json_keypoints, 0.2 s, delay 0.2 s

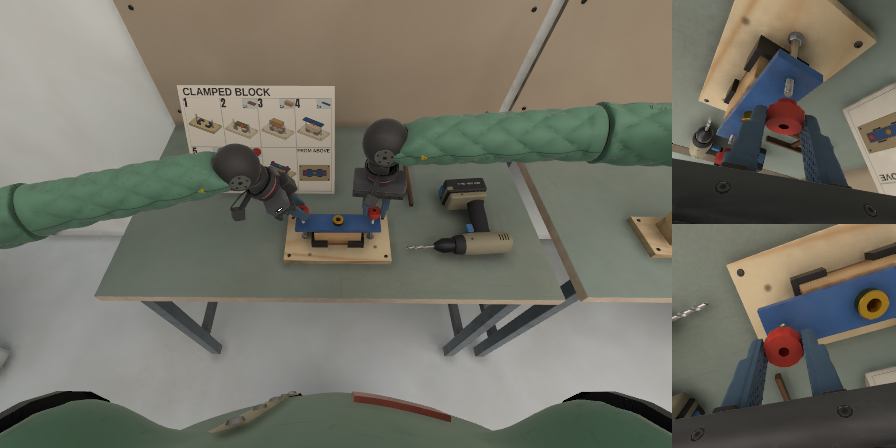R 599 -92 912, 0 0 -100, 9 100 0, 32. L 600 85 915, 18 -49 -85, 94 35 0, 31. Base. Head 0 54. Camera 136 1 1512, 58 0 -82, 0 -100 0
{"right": {"points": [599.0, -92.2, 1031.6, 596.6, -117.8, 911.6, 601.3, -66.2, 911.7]}, "left": {"points": [578.0, 143.9, 1017.0, 623.7, 93.9, 914.7, 575.8, 75.8, 915.0]}, "base": [0.0, 0.0, 0.000], "head": [0.001, 0.948]}

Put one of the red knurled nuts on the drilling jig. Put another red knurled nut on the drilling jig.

{"right": {"points": [598.2, -91.4, 1027.7, 596.2, -113.0, 907.6, 600.1, -69.4, 907.7]}, "left": {"points": [577.3, 145.1, 1011.8, 620.2, 93.9, 909.6, 577.9, 78.0, 909.8]}, "head": [0.002, 0.947]}
